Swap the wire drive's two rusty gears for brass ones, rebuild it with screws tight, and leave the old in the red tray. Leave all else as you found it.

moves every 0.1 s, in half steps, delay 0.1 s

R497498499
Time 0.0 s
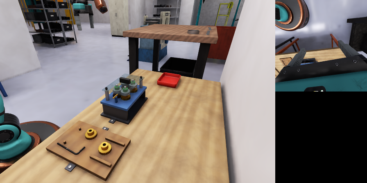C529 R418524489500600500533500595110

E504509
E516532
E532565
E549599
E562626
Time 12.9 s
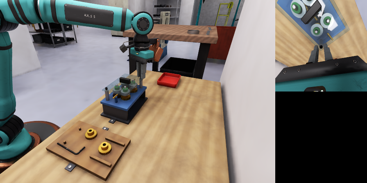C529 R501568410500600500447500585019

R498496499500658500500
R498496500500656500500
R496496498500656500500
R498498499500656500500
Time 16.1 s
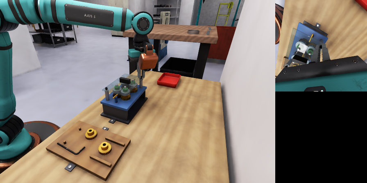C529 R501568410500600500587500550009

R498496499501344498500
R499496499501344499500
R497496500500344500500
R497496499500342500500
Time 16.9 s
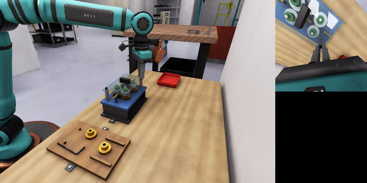C529 R501568410500600500451500587009

R497496498500344500500
R497496497500342500500
R497496499500342500500
R497496499501342502500
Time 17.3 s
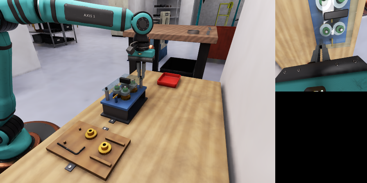C529 R501568410500600500401500512009

R498496498500344502500
R498496498500344500500
R499496497500344500500
R499496497500344500500
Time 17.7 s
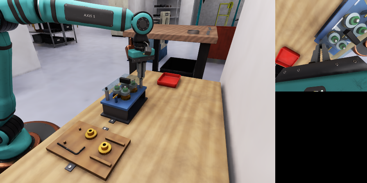C529 R501568410500600500418500443009

R498496499500350500500
R499496498500388500500
hold
hold
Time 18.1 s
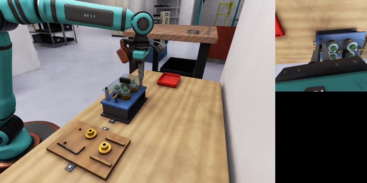C529 R501568410499600500481500402009

hold
hold
hold
R498496498500500498510
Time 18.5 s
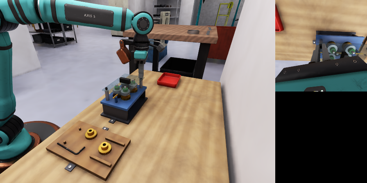C529 R501568410499600500484500401009

hold
hold
hold
R498498498500508500500
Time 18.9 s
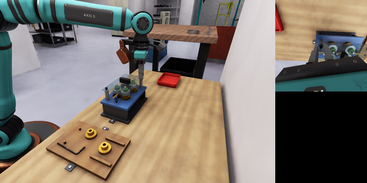C529 R501568410500600500485500401019

R498498498500546500500
R498498498500592500500
R498496498500630500500
R497496499500648500500
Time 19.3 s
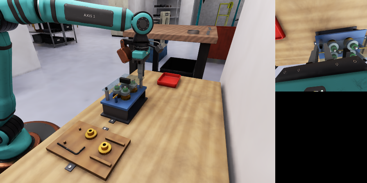C529 R501568410500600500459500409019

R497496499500654500500
R497498500500656500500
R498498499500656500500
R498498499500656500500
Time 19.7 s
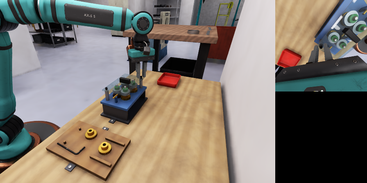C529 R501568410500600500406500467019

R498496500500656500500
R498496500500658498500
R498496498500658498500
R497496499499658498500
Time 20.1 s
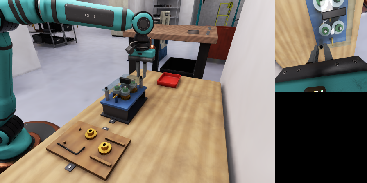C529 R501568410499600500412500547019

R496498498500656500500
R497498500500656500500
R498498499500656500500
R498496499500658500500
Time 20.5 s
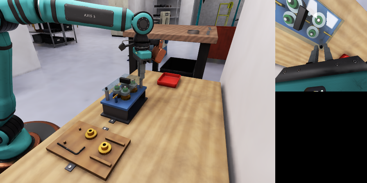C529 R501568410499600500476500597019

R498496500500658498500
R498496498500658498500
R498496499499656498500
R497498499500656500500
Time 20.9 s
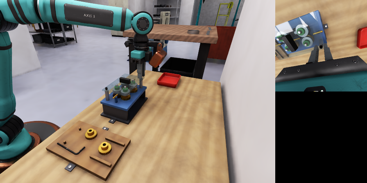C529 R501568410500600500556500583019

R497498500500656500500
R498498499500658500500
R498496499500658500500
R498496500500658500500
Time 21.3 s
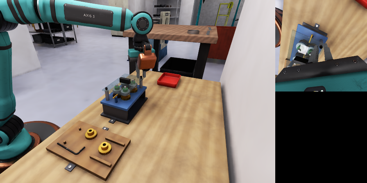C529 R501568410501600500599499514019

R498496498500656500500
R498498498500656500500
R497498499500656500500
R497498499501650502500
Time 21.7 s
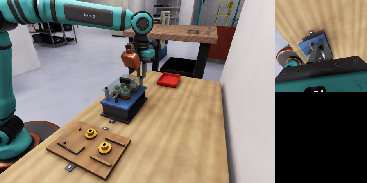C529 R501568410500600500577499436019

R497496500501610501500
R498496499500566500500
R496496498500528500500
R496496499500510500481
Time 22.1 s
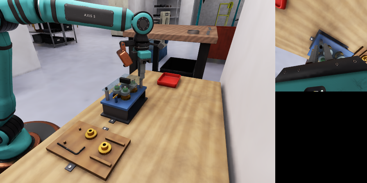C529 R501568410500600500530500405019

hold
hold
hold
R499498498500492500500
R499498498500452500500
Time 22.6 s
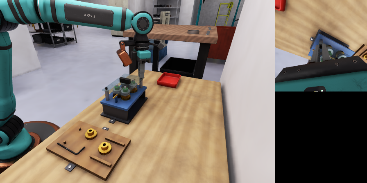C529 R501568410500600500528500404009

R498498499500408500500
R498498499500370500500
R498498499500354500500
R498498499501346498500
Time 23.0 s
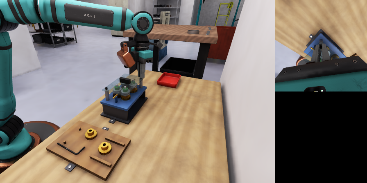C529 R501568410500600500568500427009

R499498499501344499500
R499498498502344499500
R497498499500344500500
R498498498500344498500
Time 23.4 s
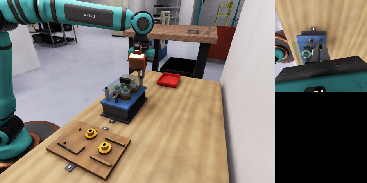C529 R501568410500600500599500490009

R498498498500342498500
R498498499501342498500
R498498499501342498500
R499498499501344499500
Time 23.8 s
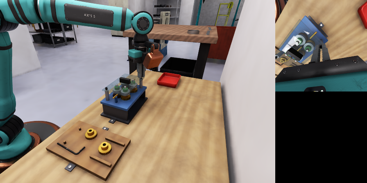C529 R501568410500600500567500574009

R499498498502344499500
R497498499500344500500
R498498498500342500500
R498498498500342500500
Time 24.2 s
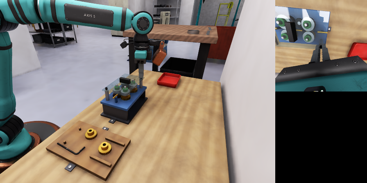C529 R501568410500600500491500600009

R498498500500342500500
R498498499500344500500
R498498499500344500500
R499498499500344500500
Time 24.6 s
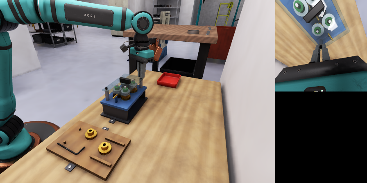C529 R501568410500600500420500560009

R499498498500342500500
R497498499500342500500
R498498498500342500500
R498498498500344500500
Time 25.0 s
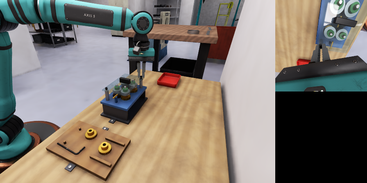C529 R501568410500600500400500491009

R499498497500344500500
R498498499500344500500
R498498499500350500500
R499498498500388500500
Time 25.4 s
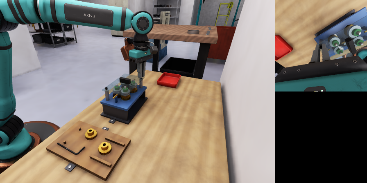C529 R501568410500600500440500420009

hold
hold
hold
R498498498
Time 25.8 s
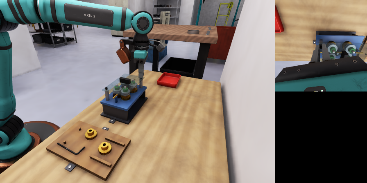C529 R501568410500600500483500401009

hold
R498498498500500500510
hold
hold
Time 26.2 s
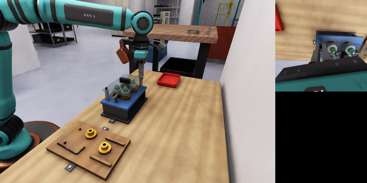C529 R501568410500600500484500401017

hold
R498496498500508500500
R498496498500546500500
R498496498500592500500
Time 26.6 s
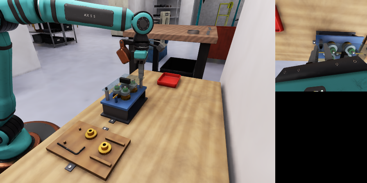C529 R501568410500600500483500401019

R498496498500630500500
R497496499500648500500
R497496499500654500500
R497498500500656500500
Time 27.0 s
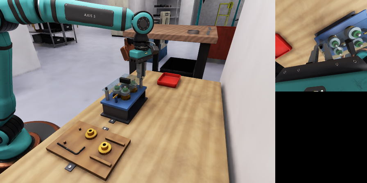C529 R501568410499600500420500439019

R497498500500656500500
R498498499500656500500
R498496500500656500500
R498496498500658498500
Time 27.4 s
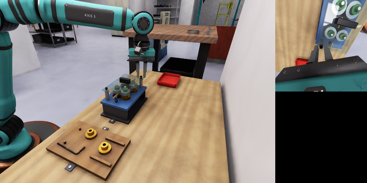C529 R501568410499600500400499508019

R496496499500658498500
R497496499499658498500
R497496499500656500500
R499498499500656500500
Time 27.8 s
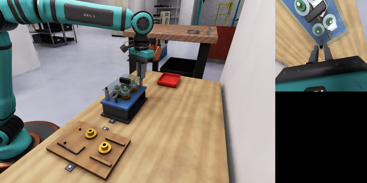C529 R501568410500600500439500579019

R498498499500656500500
R496498499500658500500
R496496499500658500500
R498496498500658500500
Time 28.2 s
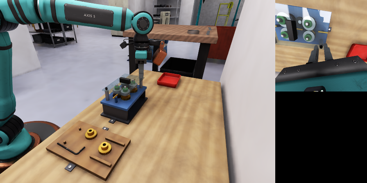C529 R501568410500600500528500596019

R498496499500656500500
R499498498500656500500
R497498500500656500500
R498496499500656500500
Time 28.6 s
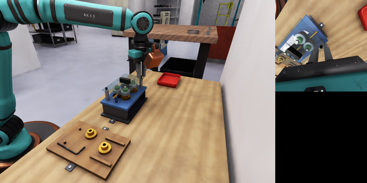C529 R501568410500600501590500544019

R498496499500658500500
R498496500500658500500
R498498500500658500500
R498498498500656500500
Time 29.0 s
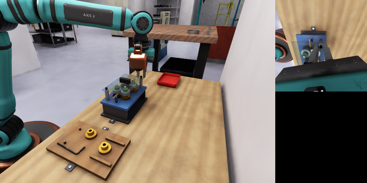C529 R501568410501600500593499463019

R497498499501656502500
R497496499501648502500
R497496500500610500500
R498496499500566500500
